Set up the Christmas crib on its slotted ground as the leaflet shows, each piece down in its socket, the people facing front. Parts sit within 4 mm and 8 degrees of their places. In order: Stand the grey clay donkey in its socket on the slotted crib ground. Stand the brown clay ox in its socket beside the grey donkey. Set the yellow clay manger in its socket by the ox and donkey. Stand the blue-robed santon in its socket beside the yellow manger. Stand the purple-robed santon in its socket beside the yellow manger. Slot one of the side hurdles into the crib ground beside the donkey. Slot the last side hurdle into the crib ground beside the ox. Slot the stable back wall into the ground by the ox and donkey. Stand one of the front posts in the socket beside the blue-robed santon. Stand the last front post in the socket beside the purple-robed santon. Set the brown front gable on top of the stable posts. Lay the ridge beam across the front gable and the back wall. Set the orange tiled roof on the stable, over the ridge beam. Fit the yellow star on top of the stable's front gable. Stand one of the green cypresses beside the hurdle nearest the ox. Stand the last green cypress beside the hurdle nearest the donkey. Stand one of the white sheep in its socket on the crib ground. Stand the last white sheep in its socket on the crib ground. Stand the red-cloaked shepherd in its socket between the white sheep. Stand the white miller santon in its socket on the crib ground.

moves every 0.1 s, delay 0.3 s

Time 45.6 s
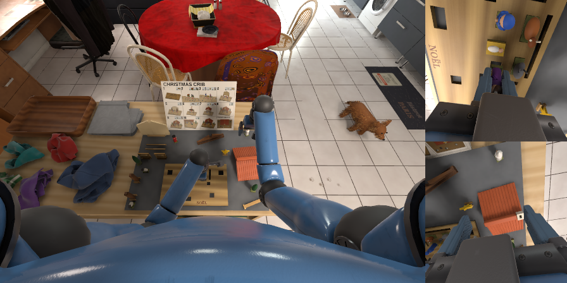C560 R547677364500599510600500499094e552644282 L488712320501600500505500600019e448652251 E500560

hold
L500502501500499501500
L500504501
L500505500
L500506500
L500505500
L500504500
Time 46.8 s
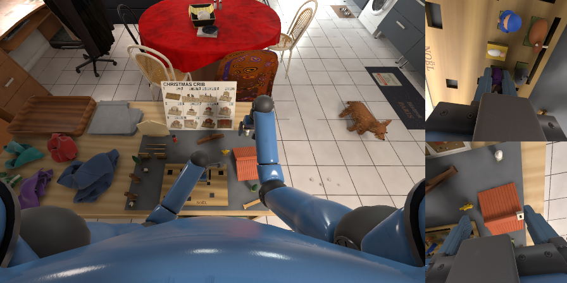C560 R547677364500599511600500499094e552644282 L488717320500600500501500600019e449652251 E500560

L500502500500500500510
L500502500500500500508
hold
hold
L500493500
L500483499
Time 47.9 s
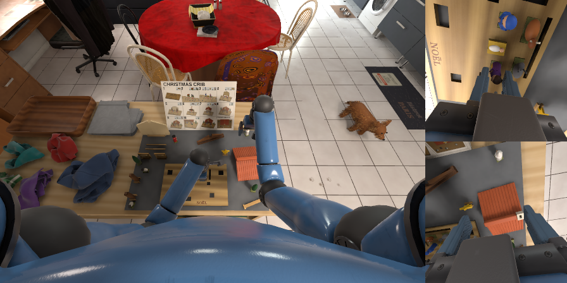C560 R547677364500599510600500499094e552644282 L488709320500600500501500600027e448652251 E500560

L485496508
L474497514
L463500520
L456502524
L453502525
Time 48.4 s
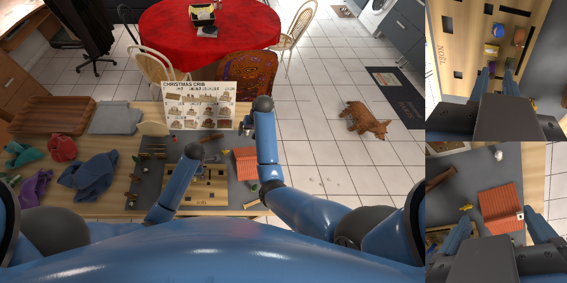C560 R547677364500599510600500499094e552644282 L482702323500600500501500600027e448652251 E500560

L453502525
L454503525
L454503525
L454502524
L455502524
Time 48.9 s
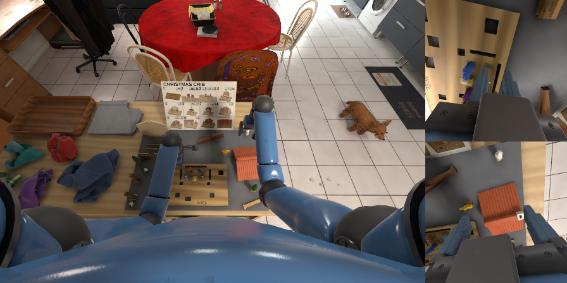C560 R547677364500599511600500499094e552644282 L458703337501600499501501600027e448651257 E500560

L457502523501500501500
L464502519
L473501515
L484500509
L493499503
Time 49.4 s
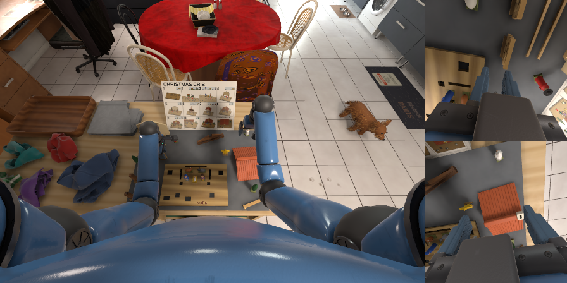C560 R547677364500599510600500499094e552644282 L434705350500600500501500600027e444649270 E500560

hold
hold
hold
hold
L501513501
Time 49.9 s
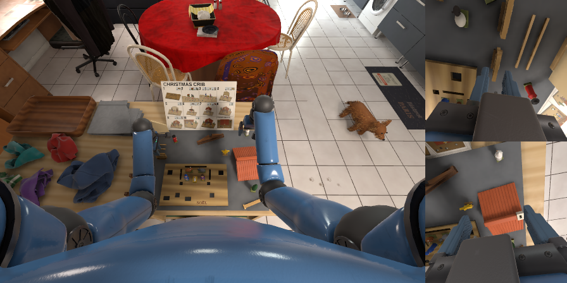C560 R547677364500599510600500499094e552644282 L427705353500600500501500600027e441647275 E500560

L501526502
L501527501
L501521500500501500500
L500512500
hold
hold
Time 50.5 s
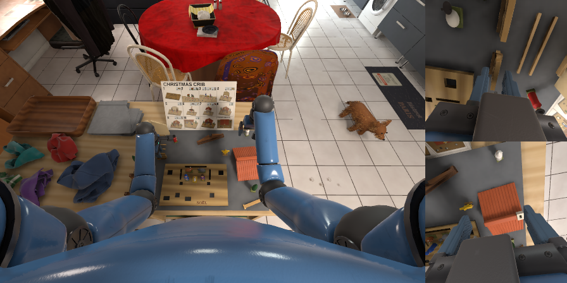C560 R547677364500599510600500499094e552644282 L428713354500600500501500600027e441647275 E500560

L500499499500500500473
hold
hold
L500500500
hold
